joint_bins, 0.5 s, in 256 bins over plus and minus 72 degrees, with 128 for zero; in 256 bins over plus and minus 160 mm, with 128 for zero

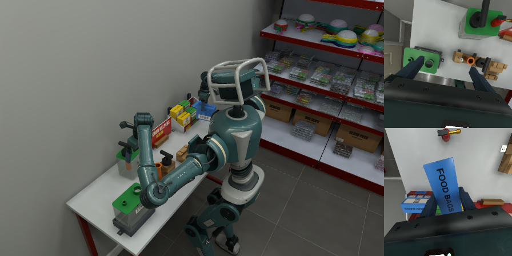R joints 110 71 -104 119 -82 91 32, 381 -309 198, 0 1 -100, -25 97 1, 49. L joints 153 87 -117 128 -75 106 -137, 324 361 323, 26 0 -97, 1 -100 0, 110. Torso joints 403. Base. Camera -382 1009 1170, 43 -67 -60, -83 -56 3

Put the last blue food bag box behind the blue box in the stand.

133 128 129 99 129 137 170 105 128 128 128 128 128 128 128 255 128 128 128 128
